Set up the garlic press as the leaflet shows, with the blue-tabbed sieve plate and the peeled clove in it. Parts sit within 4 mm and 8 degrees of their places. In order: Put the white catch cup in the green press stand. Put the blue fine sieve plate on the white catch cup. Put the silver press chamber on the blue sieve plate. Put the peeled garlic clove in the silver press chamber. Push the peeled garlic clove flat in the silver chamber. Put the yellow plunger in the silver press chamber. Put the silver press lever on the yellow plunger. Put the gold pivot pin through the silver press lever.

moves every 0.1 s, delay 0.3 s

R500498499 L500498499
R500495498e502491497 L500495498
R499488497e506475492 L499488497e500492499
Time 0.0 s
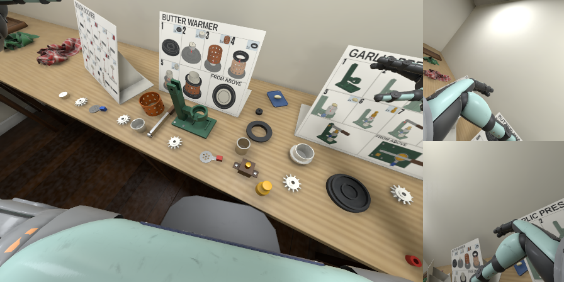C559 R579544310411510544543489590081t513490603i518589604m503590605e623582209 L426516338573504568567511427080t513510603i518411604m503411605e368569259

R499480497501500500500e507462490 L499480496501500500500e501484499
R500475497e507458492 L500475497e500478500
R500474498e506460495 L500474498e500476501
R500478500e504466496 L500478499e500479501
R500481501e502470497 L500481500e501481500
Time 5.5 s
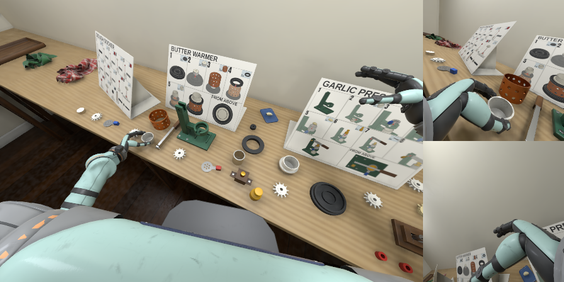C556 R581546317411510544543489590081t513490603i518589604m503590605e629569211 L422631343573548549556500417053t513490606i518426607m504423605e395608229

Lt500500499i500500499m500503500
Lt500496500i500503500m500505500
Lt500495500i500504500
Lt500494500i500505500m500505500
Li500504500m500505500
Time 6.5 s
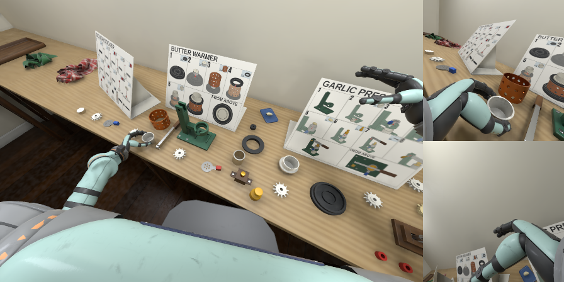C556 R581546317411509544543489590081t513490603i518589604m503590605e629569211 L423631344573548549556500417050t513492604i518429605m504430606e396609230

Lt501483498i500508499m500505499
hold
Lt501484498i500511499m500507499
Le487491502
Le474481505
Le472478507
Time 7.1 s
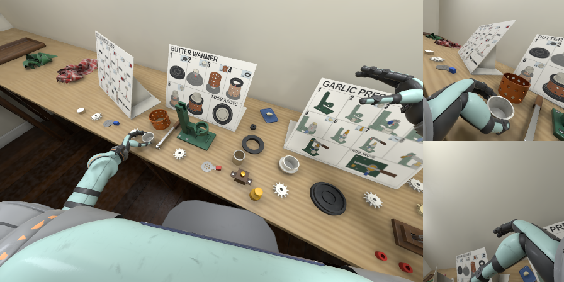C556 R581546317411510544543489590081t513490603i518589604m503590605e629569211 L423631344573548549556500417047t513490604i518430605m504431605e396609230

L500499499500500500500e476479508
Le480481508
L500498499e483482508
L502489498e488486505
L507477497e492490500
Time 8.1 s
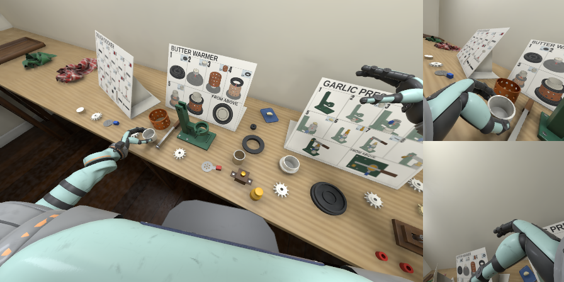C556 R581546317411510544543489590081t513490603i518589604m503590605e629568211 L429621341572549549556500417046t513490604i518430605m503433605e380594233

L549499507500487500500t502484498i499511499m500505500e567553514
L551505501500486500500e579546503
L551507488500486500500e574530490
L544506475500485500500e555514483
L535507468500484500500e539506482
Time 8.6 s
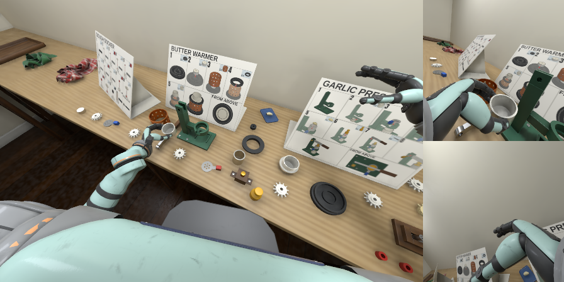C556 R581546317411510544543489590081t513490603i518589604m503590605e629568211 L453614340564549560568500427043t513489604i518431605m503434605e401613236

L527511477500485500500e533503487
L522518490500487499500e533502493
L517517501500492500500
L512511506500497500500
L505505505
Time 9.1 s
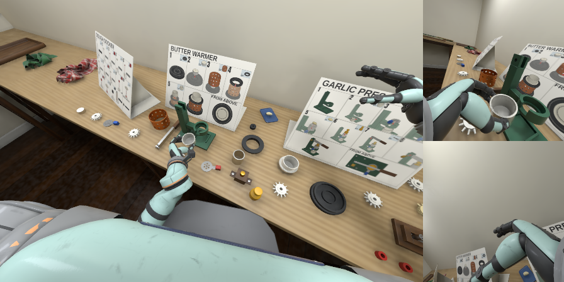C555 R580546317411509544543489590081t513490603i518589604m503590605e629569211 L473619329544549576587500450043t513489604i518431605m503434605e430622229

L500501502
hold
hold
hold
hold
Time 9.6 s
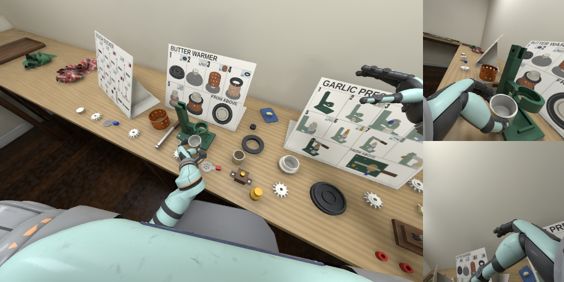C556 R580546317411509544543489590081t513490603i518589604m503590605e629568211 L478624330540549578589500455043t513489604i518431605m503434605e438623229

hold
hold
L498500499
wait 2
L498499499497499502500
L497499498493499503500
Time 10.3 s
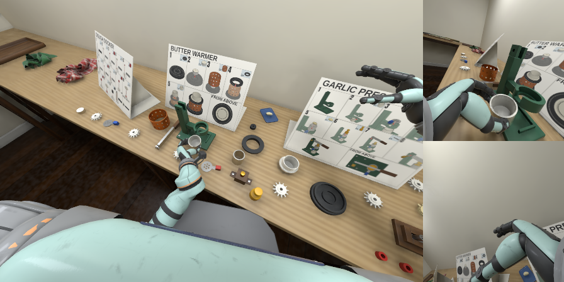C556 R580546317411509544543489590081t513490603i518589604m503590605e629568211 L478624330540549578589500454043t513489604i518431605m503434605e438623229

L497499496491500503500
L497499496491500504500e505500504
L496500497493499504500e500501508
L497499498495499502500e500501506
L498499499
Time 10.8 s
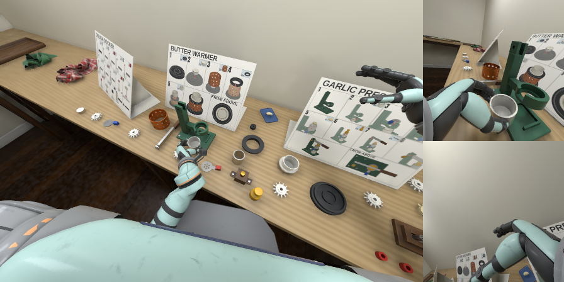C556 R580546317411509544543489590081t513490603i518589604m503590605e629568211 L477624329537559572589499455043t513489604i518431605m503434605e441623228

hold
hold
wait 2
L503501507
L507504515e503504519
L508504516e499504524
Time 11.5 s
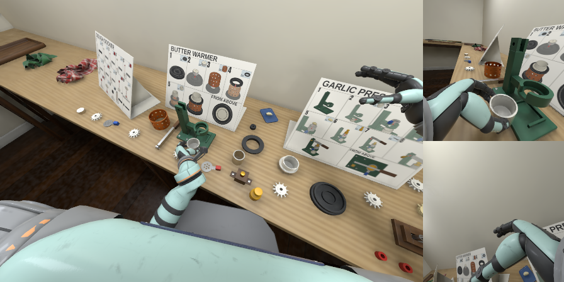C556 R580546317411509544543489590081t513490603i518589604m503590605e629569211 L476625328535564569590499456043t513489604i518431605m503434605e441623231

L507503515e501502520
L506502514
L506501512
L505501511e503501514
L504501510e500501515
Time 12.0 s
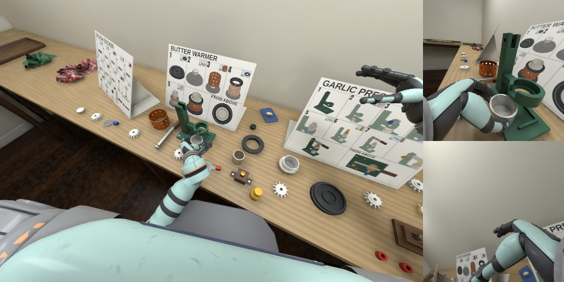C556 R580546317411509544543489590081t513490603i518589604m503590605e629568211 L480627335534564569590499456043t513489604i518431605m503434605e442624239

L503500509e499500514
L502500508e498500512
L502501506500500501500e499500509
L502500505
hold
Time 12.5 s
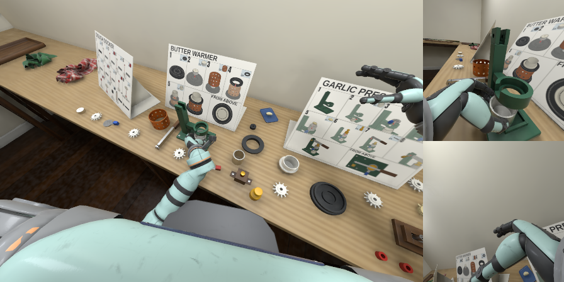C556 R580546317411509544543489590081t513490603i518589604m503590605e629568211 L483628341534564569590499456043t513489604i518431605m503434605e444625247

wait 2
Lt500492499i499506500m501502499
Lt500499500i500500501m500501500
Lt500501500i500499500m500499500
Lt500502500i500499500m500498500
Lt500502500i500498499m500497500
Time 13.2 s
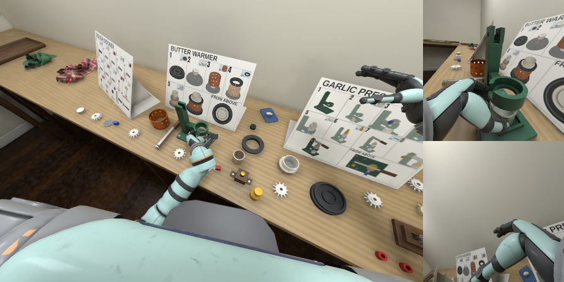C556 R580546317411509544543489590081t513490603i518589604m503590605e629568211 L484628344534564569590500456044t513489604i518430605m504434605e444625250

Lt500503500i500497500m500497500
L499499500t500508500i500492500m500491500
Li500494500m500491500
Li500497500
hold
hold
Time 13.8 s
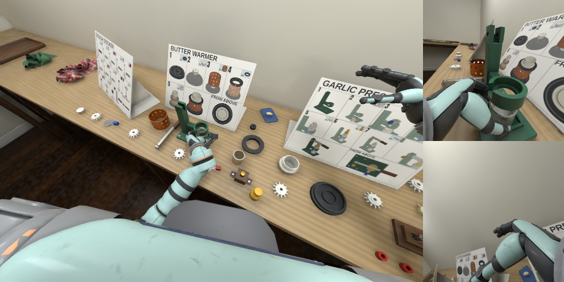C556 R580546317411509544543489590081t513490603i518589604m503590605e629568211 L484629344534564569590500456058t513496604i518424605m503427605e444625250

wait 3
L496497494t499500500
L491493484
L486491478500501500500
L482490479499502501500
L477490488497504505500e481500492
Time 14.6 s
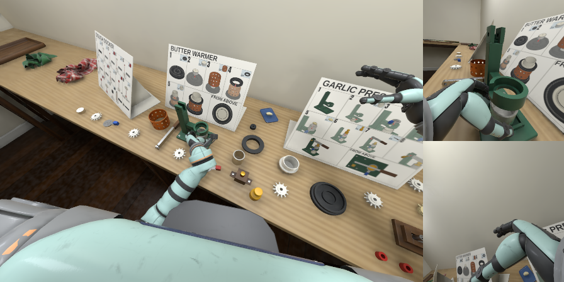C556 R580546317411509544543489590081t513490603i518589604m503590605e629568211 L483628343534564569590500456064t513499604i518422605m503422605e443625249

L470490501496507510500e473499507
L466490510494510513500e468498517
L465491514493511514500e469496520
L465490515494511514500e471495519
L465489514494510514500e471493518
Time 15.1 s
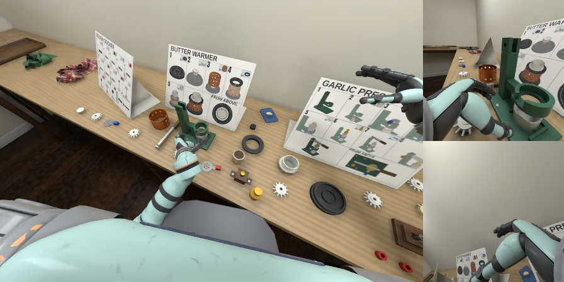C556 R580546317411509544543489590081t513490603i518589604m503590605e629568211 L472624336533569564586505450064t512499604i518422605m503422605e433625244

L465489513493510514500e470490518
L464490513493511513500e469488517
L465490513493511513500e468486517
L465490513493511514500
L465491514494511514500
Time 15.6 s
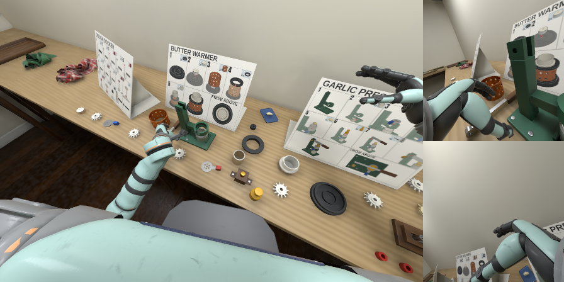C556 R580546317411509544543489590081t513490603i518589604m503590605e629569211 L453619343524585548570519431064t512499604i518422605m503422605e417621254

L465493514494510513500
L465494513493510513500e467475512
L465496513493511514500e466472510
L464499514493511513500e470472507
L465501513493510513500e474472506
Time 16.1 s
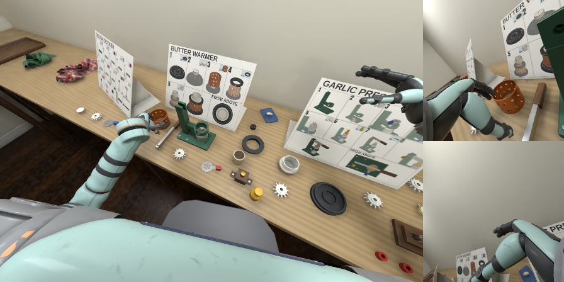C556 R581546317411509544543489590081t513490603i518589604m503590605e629569211 L433615350509594532548524416064t512499604i518422605m503422605e399611262

L465501513493510514500
L465502513493511513500
L466503513493511513500
L466503513494511513500
L465503513494511513500
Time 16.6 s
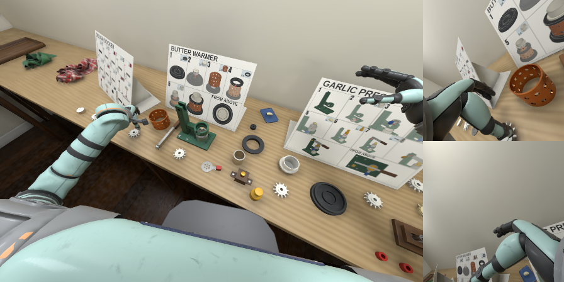C556 R581546317411510544543489590081t513490603i518589604m503590605e629569211 L413616358488598519523521405064t512499604i518422605m503422605e383595267

L466503512493511513500
L468503511493510513500
L471502511494509512500
L477501508495508509500
L483500505497505507500
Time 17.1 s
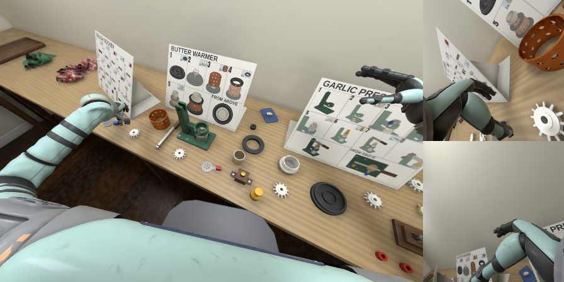C556 R581546317411510544543489590081t513490603i518589604m503590605e629569211 L394618366467594510498510401064t512499604i518422605m503422605e376583271

L490499502498503504500
L497498500
hold
hold
hold
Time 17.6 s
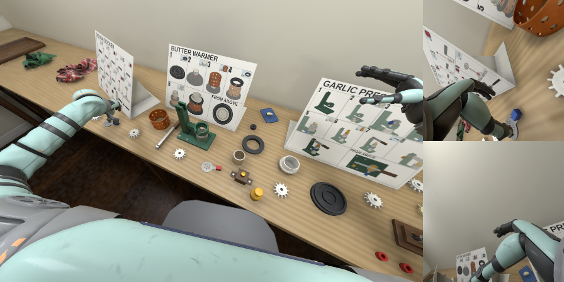C556 R581546317411510544543489590081t513490603i518589604m503590605e629569210 L382620370454588507484500401064t512499604i518422605m503422605e375577274

hold
L501498498
hold
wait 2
L496507500t500494500i500506500m500506500
L493516500501499500500t500488500i500511500m500511500
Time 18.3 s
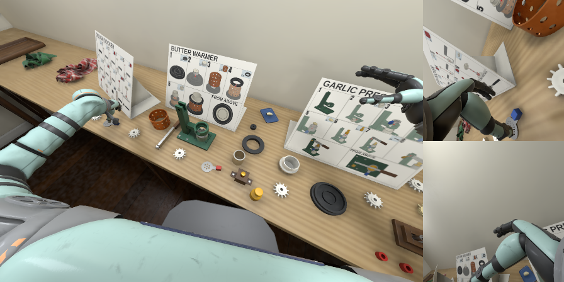C556 R581546317411510544543489590081t513490603i518589604m503590605e629569210 L382619370454588507484500401064t512499604i518422605m503422605e375577274

L491520500501498500500t500488500i500512500m500512500
L490521501t500489500i500512500m500512500
L491517501t500499500i500501500m500501500
L493513500t501495499i500504499m500501499
L495510499t500498500i500504500m500504500
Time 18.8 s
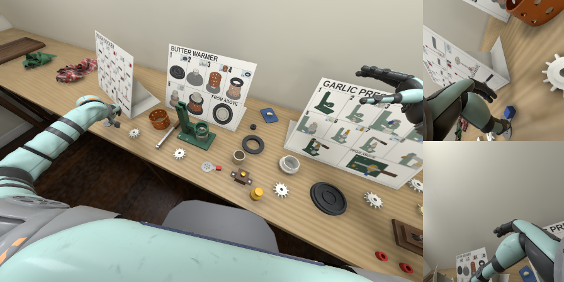C556 R581546317411510544543489590081t513490603i518589604m503590605e629569210 L378627370453588507486500401042t512489604i518434605m503433605e376580274

L496507499t500496500m500505500
L498503499t500497500
Lt500494500i500503500
L500498499500499500500t500499500i499500500m500501500
Lt500498500i500502500m500502500
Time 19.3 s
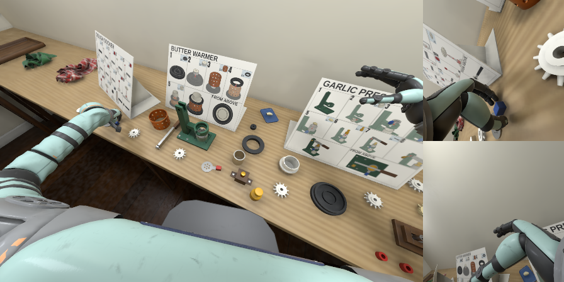C556 R581546317411510544543489590081t513490603i518589604m503590605e629569210 L375634371453588507486500401031t513483604i518440605m503439605e378583274

Lt500501500i500499500m500501500
Lt500498500i500503500m500502500
Lt500496500i500505500m500505500
hold
Lt500496500i500505500m500505500
Lt500496500i500505500m500505500
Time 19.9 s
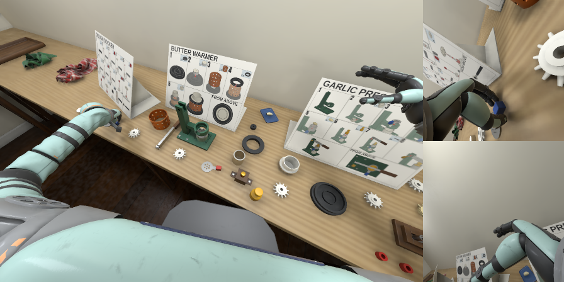C556 R581546317411510544543489590081t513490603i518589604m503590605e629569210 L375634371453588506487500401026t513481604i518442605m503441605e378584274

Li500505500m500505500
Lt500496500i500506500m500505500
Lt500498499i500503499m500501499
Lt501491497i500505497m500502498
Lt501484495i500509496m500503498
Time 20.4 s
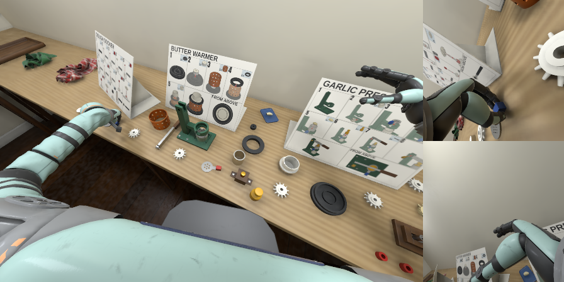C556 R581546317411510544543489590081t513490603i518589604m503590605e629569210 L375634371453588506487500401014t513476604i518449606m503449605e378584274

L500497499t501483494m500504498
L501486499500501500500t501484495i499510496
L502474498500503500500m500505498
L506465497500509500500i499511496
L510461495500515500500
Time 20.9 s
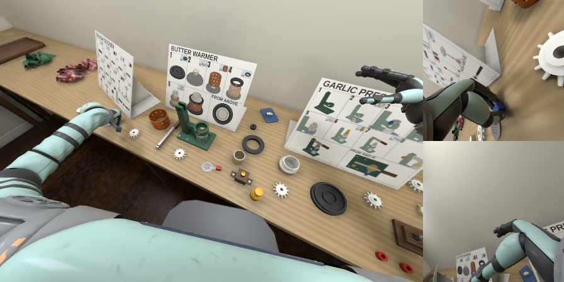C556 R581546317411510544543489590081t513490603i518589604m503590605e629569210 L375634371453588506487500401011t513474604i518450605m503449605e378584274

L516462492500518500500
L522467487500519500500
L528474482500518499500
L532481479500518499500
L534486477500519500500
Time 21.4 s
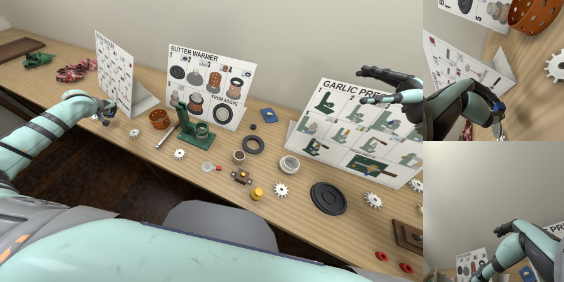C556 R580546317411510544543489590081t513490603i518589604m503590605e629569210 L380617369455588516467500406011t513474604i518451605m503449605e371571271

L534488476500519500500
L534489475499519499500
L534489475499519499500
L535489476500519499500e498487493
L535489476500519499500e499490495
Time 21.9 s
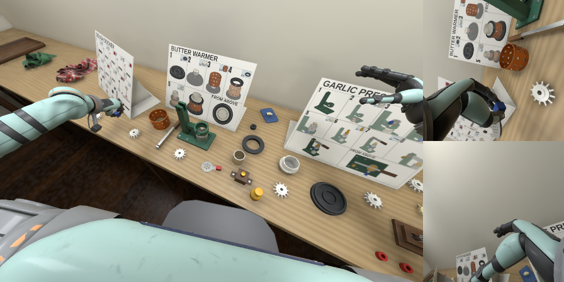C556 R581546317411510544543489590081t513490603i518589604m503590605e629569211 L398607359463588531436500423011t513474604i518451605m503449605e366558263

L534489476499519500500e499490497
L534489476500519500500e499491498
L534489476500519499500
L534489477499519499500
L534489478500519500500
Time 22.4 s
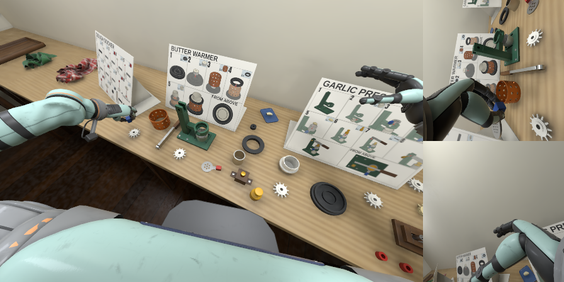C556 R581546317411510544543489590081t513490603i518589604m503590605e629569211 L417602346476588541413500451011t513474604i518451605m503449605e365551259

L533490479500519500500
L533490481499519499500
L533490483499519499500
L533490486500519499500
L533490488500519499500
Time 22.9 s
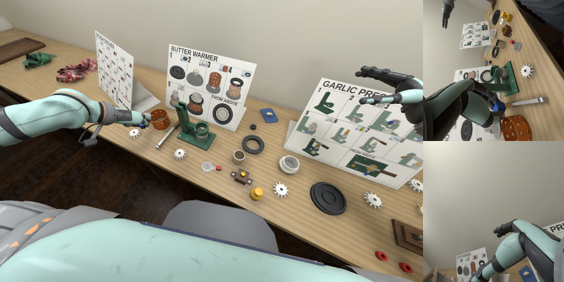C556 R581546317411510544543489590081t513490603i518589604m503590605e629569211 L436596334492588547401499485011t513474604i518451605m503449605e365546262

L535490488500519499500
L538492488500519500500
L539499488500519500500
L538507491500518499500t503485495m501505498
L534517506500511499500
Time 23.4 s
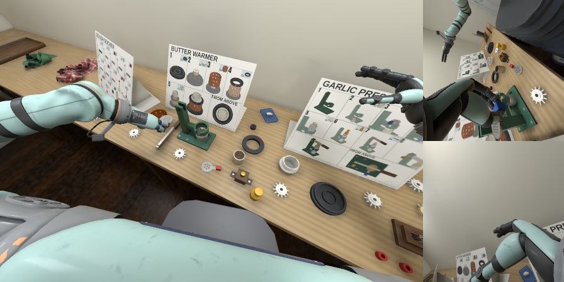C556 R581546317411510544543489590081t513490603i518589604m503590605e629569211 L455592326509588546402500520011t513474604i518451605m503449605e368549273

L530525521500505499500
L523525524
L515521521
L507517514
L502513507
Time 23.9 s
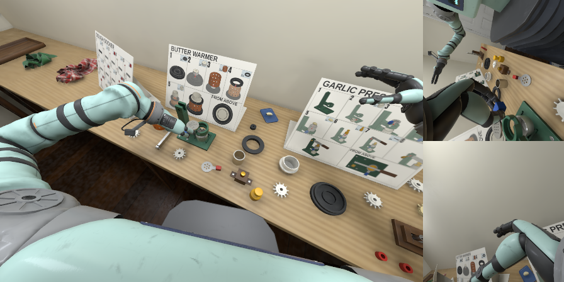C556 R581546317411510544543489590081t513490603i518589604m503590605e629569211 L476599327521588542411500545011t514474604i518451605m504450605e381568292

L500506502
hold
hold
hold
hold
